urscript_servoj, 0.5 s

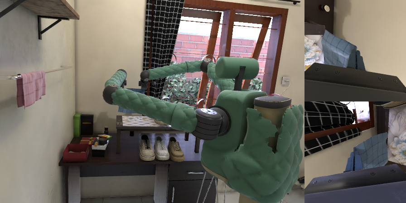R joints 124 19 -123 85 74 -77 8, 985 -113 1197, 62 -42 -66, -55 36 -75, 2. L joints 99 26 -87 69 86 -51 -77, 1091 47 1198, 62 -42 -66, 55 -36 75, 2. Torso joints 628. Base. Camera -454 1101 1457, 72 -67 -19, -67 -74 6
servoj([2.1619, 0.3382, -2.1456, 1.4885, 1.2853, -1.3454, 0.1454]) # right
rq_move(251) # right
servoj([1.7339, 0.4576, -1.5202, 1.2109, 1.4944, -0.8890, -1.3480]) # left
rq_move(251) # left
set_torso([0.628])
set_base([0.000, 0.000, 0.0000])

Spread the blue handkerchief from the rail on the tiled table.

servoj([2.0779, 0.3441, -2.1753, 1.4879, 1.2699, -1.2818, 0.1916]) # right
rq_move(254) # right
servoj([1.6752, 0.4348, -1.5755, 1.1882, 1.4775, -0.8545, -1.3407]) # left
rq_move(255) # left
set_base([0.000, 0.000, 0.0005])
